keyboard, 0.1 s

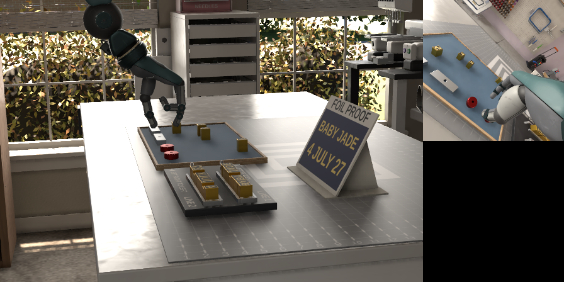R -99 268 1406, 0 100 0, 98 0 19, 18, tips 15 24 124, 15 69 126, 7 44 74. Base. Camera 348, 0 22 98, 100 2 0

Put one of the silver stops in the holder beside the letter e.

> x1 B 24 0 0.0
